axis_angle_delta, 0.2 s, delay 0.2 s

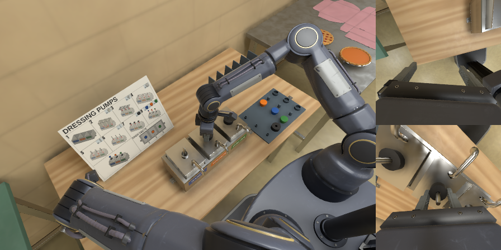R 467 29 170, 0 0 -100, -66 75 0, 43. L 359 448 303, 0 0 -100, -35 -94 0, 110. Base. Camera 157 346 906, 45 -32 -83, -64 -76 -5

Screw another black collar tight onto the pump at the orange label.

right position: 0.0 0.0 -0.6; gripper: 3.0
left position: 0.0 0.0 0.0; rotation: 0.99 -0.10 0.05 0.1
base: 0.0 0.0 0.0
